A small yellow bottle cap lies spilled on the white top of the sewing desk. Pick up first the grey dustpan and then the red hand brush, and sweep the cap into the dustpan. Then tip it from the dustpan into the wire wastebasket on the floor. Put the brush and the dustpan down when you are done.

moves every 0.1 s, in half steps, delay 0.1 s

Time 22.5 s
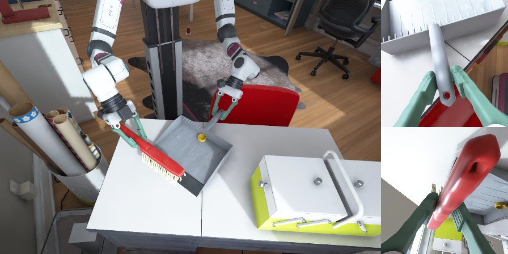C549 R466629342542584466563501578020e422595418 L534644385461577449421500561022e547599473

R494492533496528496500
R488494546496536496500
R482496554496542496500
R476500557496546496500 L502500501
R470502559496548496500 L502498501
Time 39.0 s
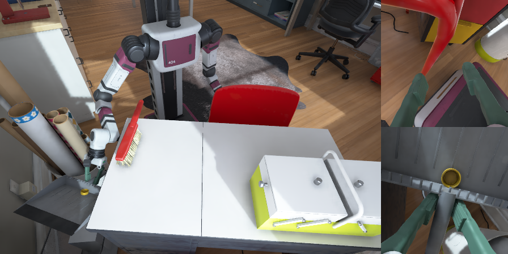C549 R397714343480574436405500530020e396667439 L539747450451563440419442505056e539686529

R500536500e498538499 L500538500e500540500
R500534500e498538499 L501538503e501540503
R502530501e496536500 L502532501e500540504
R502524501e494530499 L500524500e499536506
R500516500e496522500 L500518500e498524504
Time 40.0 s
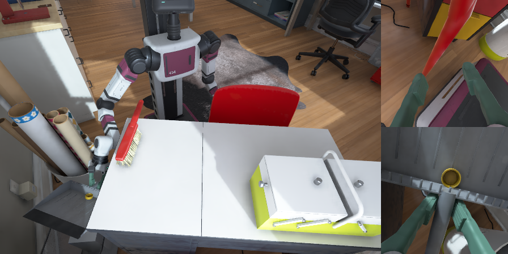C549 R397724343480574436405500530020e395679438 L539757450451563440419442505056e538698530

R500498500497500501505
hold
hold
hold
hold
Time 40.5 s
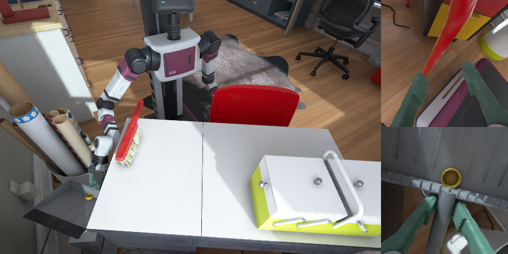C549 R397724343480573435405500530021e395679439 L539757450451563440419442505056e538698530

R502500501500500500500
hold
hold
hold
hold
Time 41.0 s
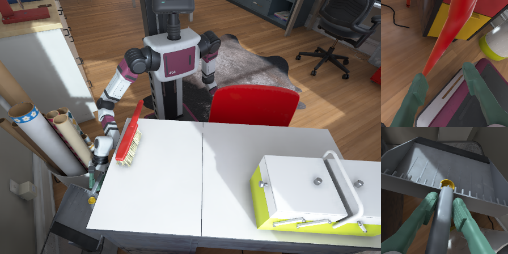C549 R397724343480574436405500530021e396679438 L539757450451563440419442505056e538698530

R497496496500504500490
R497492492504506497500
R496488487509510496500
R494484481513516496500
R497476476516520495500
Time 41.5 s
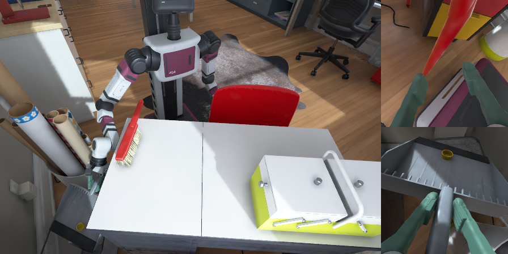C549 R396723340477580444408500538021e397677431 L539757450451563440419442505056e538698530

R499468475520522492500
R501462476521520490500
R503458477519520489500
R504456479520520488500
R506456483521520486500
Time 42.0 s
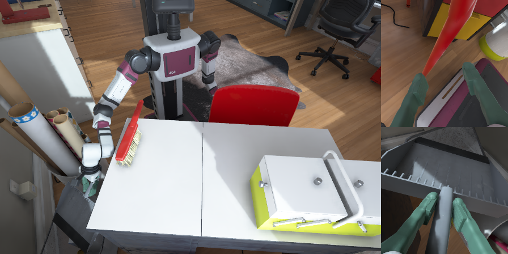C549 R396713334478592468417500556021e404668413 L539758450451563440419442505056e538698530

R506456488519520485500
R508458493519518485500
R508456497517518484500
R511454501516518481500
R511454505514518480500
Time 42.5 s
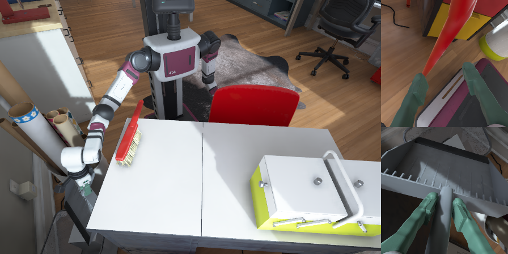C549 R399701332492599491429501571021e412654398 L539758450451563440419442505056e538698530

R510452507513518479500
R512456508511514479500
R512460508509512482500
R509472505506508488500
R505482503502506492500
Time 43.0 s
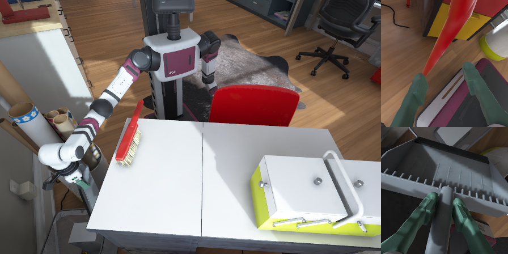C549 R402691334510599501440505580021e416642392 L539758450451563440419442505056e538698530

R502490501
R499496502500500500500
R502498501
R503498499503500499500
hold
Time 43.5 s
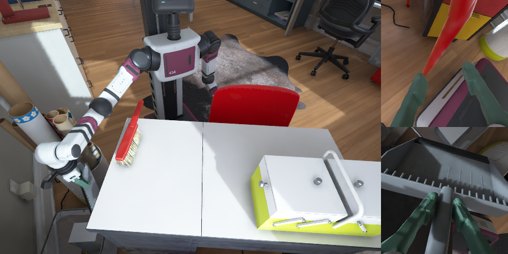C549 R402690334513599502441506581021e417640392 L539758450451563440419442505056e538698530

hold
hold
hold
hold
R499496502
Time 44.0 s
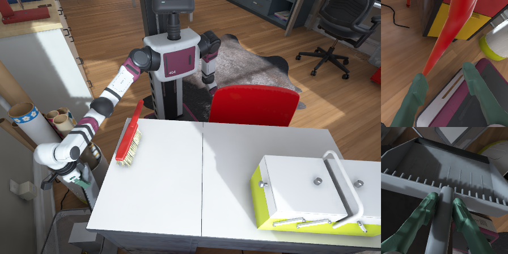C549 R402690334513599502441506581021e417640391 L539758450451563440419442505056e538698530

R499490502 L502494501
R500484500e500484500 L502486501e500486500
R500476500e503474499 L499480502e501476498
R500470500e500470500 L500474500e499470497
R500466500e500466500 L500466500e500466500
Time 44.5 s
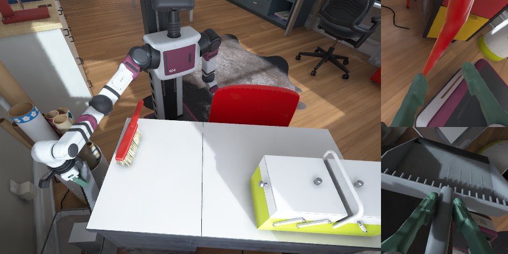C549 R402685334512599502441506581021e417635391 L539753450451563440419441505056e538694530

R500458500e500462500 L500460500e500462500
R502452501e497460501 L499454502e499460502
R500446500e497456501 L499448502e500458504
R499450502e497456501 L500452500e501458503
R500454500e497458501 L500458500e500460500
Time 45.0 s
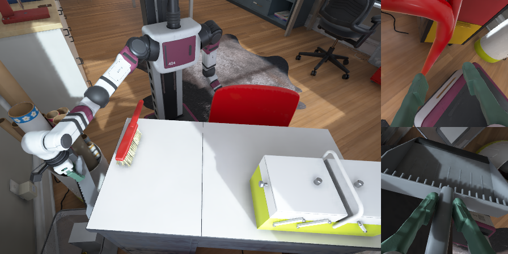C549 R402672335512599502441506581021e417624391 L539740450451563440419442505056e538682531

R500458500e500460500 L500460500e500460500
R500458500e500460500 L500460500e500460500
R500462500e500462500 L500464500e501460498
R500460500e500462500 L500462500e501460498
R502458501e500460500 L500458500e500460500
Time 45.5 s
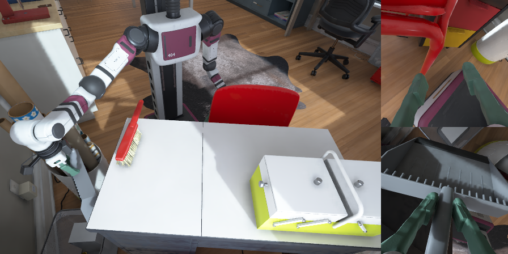C549 R402661334512599502441506581021e417613391 L539729450451563440419442505056e538671531

R502458501e500460500 L501460503e500460500
R500456500e500460500 L501460503e500460500
R500458500e500460500 L500460500e500460500
R500458500e500460500 L500462500e501460498
R500460500e500460500 L500464500e501460498
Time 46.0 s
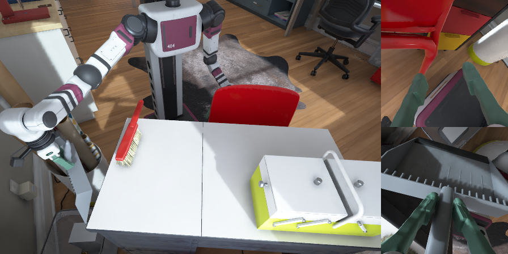C549 R402651334512599502441506581021e417603391 L539719450451563440419442505056e538662531

R500456500e497460501 L500458500e500460500
R500458500e497460501 L500458500e500460500
R499460502e500460500 L500462500e500460500
R501456503e500460500 L500460500e500460500
R502456501e500460500 L500458500e500460500
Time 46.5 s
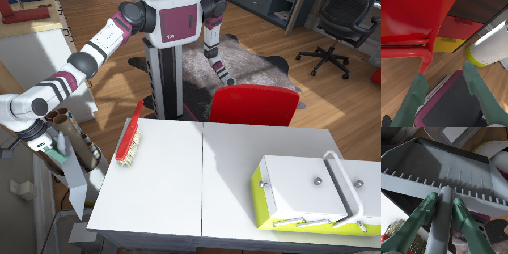C549 R402638335513599502441505581021e417590391 L539706450451563440419442505056e538648531

R500460500e500460500 L501462503e500460500
R500458500e500460500 L501460503e500460500
R500458500e500460500 L500460500e500460500
R500458500e500460500 L500460500e501460498
R500456500e500460500 L500460500e501460498
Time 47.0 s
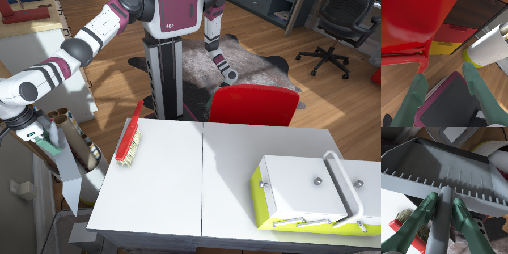C549 R402627334512599502441506581021e417579391 L539695450451563440419442505056e538637531

R500456500e500460500 L500460500e500460500
R500458500e500460500 L500460500e500460500
R499460502e500462500 L502462501e500460500
R502458501e499462502 L502460501e500460500
R502458501e499460502 L500460500e500460500
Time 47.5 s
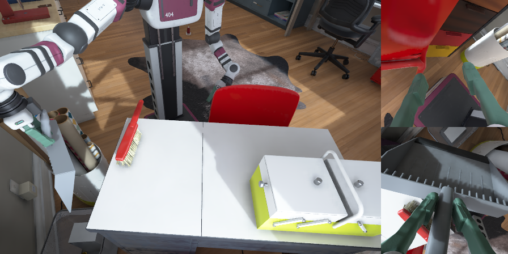C549 R402616334512599502441506581021e417568391 L539684450451563440419442505056e538626531

R500458500e500458500 L499460502e500460500
R499458502e500460500 L499460502e500460500
R499456502e497460501 L500460500e500460500
R500458500e500460500 L500462500e501460498
R500464500e502462501 L502466501e501460498
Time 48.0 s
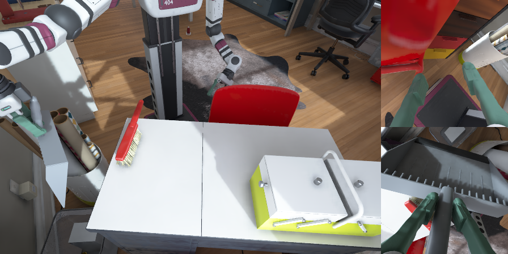C549 R402605334512599502441506581021e417556391 L539673450451563440419442505056e538615531

R502470501e502464501 L502472501e500462496
R502478501e502474501 L500480500e500472496
R500486500e500486500 L500486500e500486500
Le499496502
R500494500
